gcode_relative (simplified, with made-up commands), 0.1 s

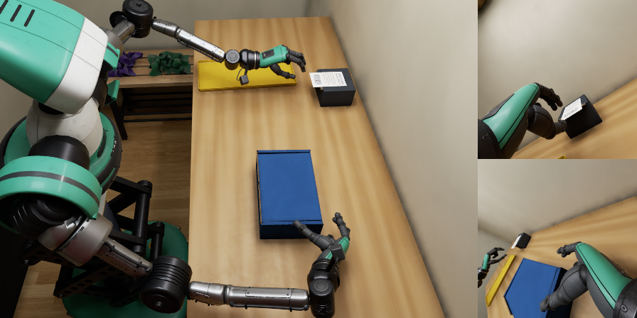R 624 -171 946, -30 92 -25, 94 23 -27, 96, tips 15 -12 123, 24 106 124, 6 106 126, -10 40 66, -21 39 59. L 659 386 971, 77 0 -64, -64 1 -77, 28, tips 15 -26 124, 24 -69 125, 6 -68 125, -10 -40 66, -21 -39 60. Base. Camera 398 -630 1775, 4 63 -78, 100 -6 0

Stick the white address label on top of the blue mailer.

T1 G91 G1 X0.0 Y0.0 Z0.0 A0.0 B0.0 C0.0 S95.7
T2 G91 G1 X9.6 Y-0.5 Z-12.2 A0.0 B0.0 C0.0 S27.3
